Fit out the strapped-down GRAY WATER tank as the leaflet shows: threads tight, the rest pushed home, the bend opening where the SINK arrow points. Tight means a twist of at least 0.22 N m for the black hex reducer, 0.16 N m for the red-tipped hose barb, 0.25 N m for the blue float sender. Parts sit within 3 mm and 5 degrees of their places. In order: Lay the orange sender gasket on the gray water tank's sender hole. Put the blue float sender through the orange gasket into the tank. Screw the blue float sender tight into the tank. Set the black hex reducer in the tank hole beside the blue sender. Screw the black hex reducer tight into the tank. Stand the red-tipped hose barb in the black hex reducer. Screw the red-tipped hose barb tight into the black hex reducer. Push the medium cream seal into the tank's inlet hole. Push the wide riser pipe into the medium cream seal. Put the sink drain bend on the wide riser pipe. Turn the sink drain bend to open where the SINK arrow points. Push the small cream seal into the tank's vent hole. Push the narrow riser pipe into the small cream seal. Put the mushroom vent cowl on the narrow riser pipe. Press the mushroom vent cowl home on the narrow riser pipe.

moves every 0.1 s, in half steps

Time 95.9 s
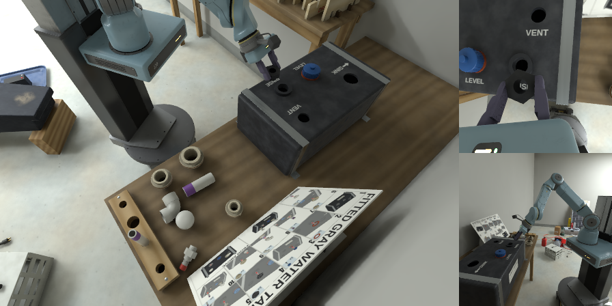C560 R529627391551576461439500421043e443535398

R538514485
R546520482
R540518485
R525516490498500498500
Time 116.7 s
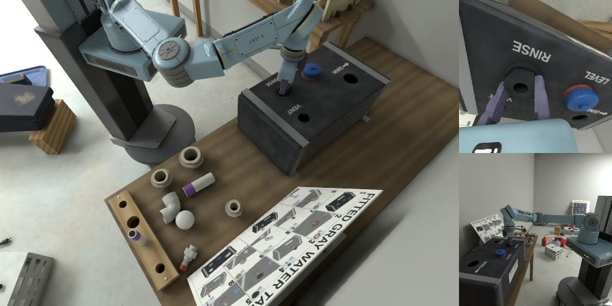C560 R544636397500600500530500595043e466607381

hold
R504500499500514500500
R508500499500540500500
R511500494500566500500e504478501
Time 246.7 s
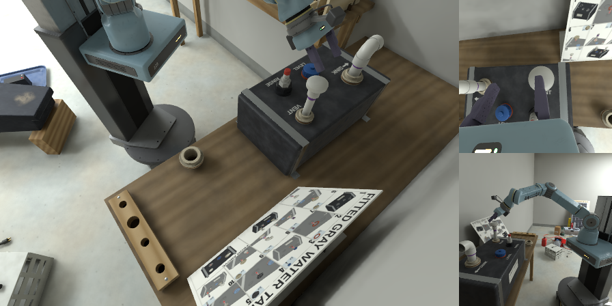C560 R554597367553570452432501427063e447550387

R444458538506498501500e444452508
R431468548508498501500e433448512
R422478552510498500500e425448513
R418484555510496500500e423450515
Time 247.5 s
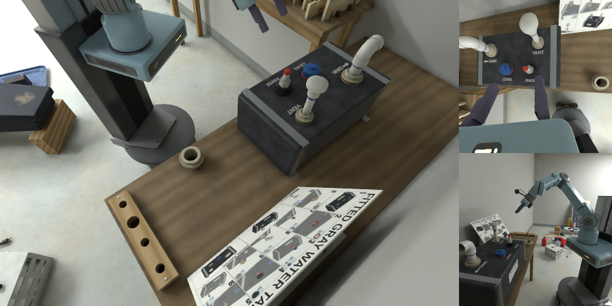C560 R521587389554576463435510425063e416529394

R447488535506498501500
R464492525
R482496511
hold
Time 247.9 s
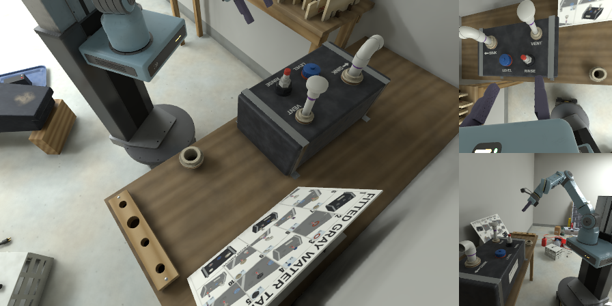C560 R514586393554576465435512425063e408525398

hold
hold
hold
hold
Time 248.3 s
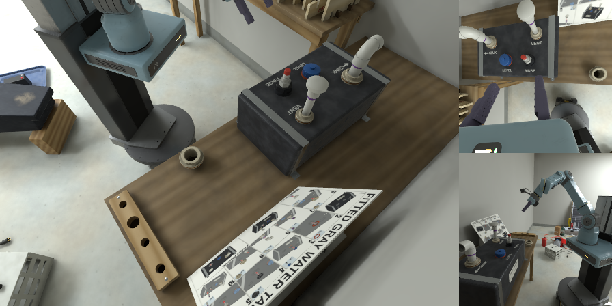C560 R514586393554577465435512425063e408525398

hold
hold
hold
hold
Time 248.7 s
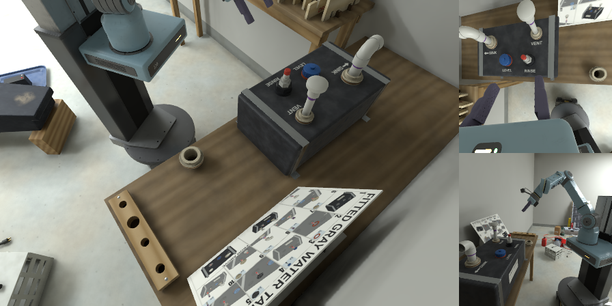C560 R514586393554577465435512425063e408525398

done
